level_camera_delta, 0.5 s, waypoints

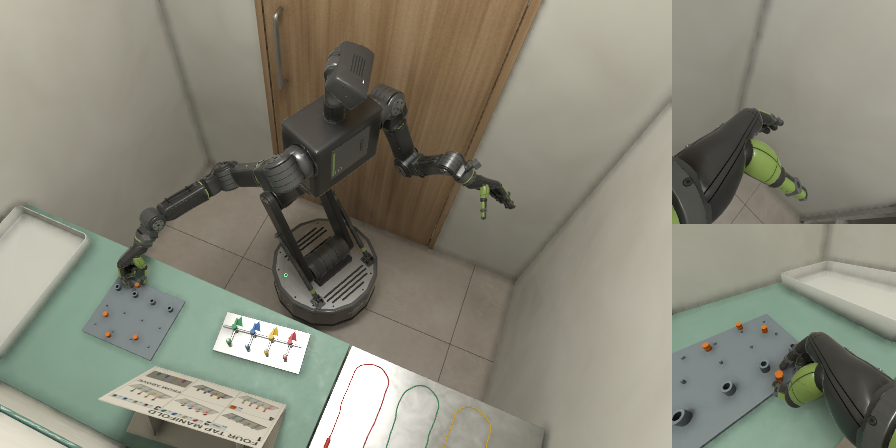R -607 1520 648, 17 77 -62, -96 0 -27, 9, tips 15 29 123, 16 64 124, 6 44 73, -10 40 65, -21 39 59. L 576 1358 852, 34 49 -80, -90 -9 -43, 96, tips 15 12 123, 21 -106 124, 4 -106 125, -13 -107 122, -28 -104 102. Base. Camera 1542, 3 86 50, 100 -3 0

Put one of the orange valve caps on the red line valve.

R500501499500500500502t500498501i499503501m500500501r500500501l500500501 L500500500500500500500
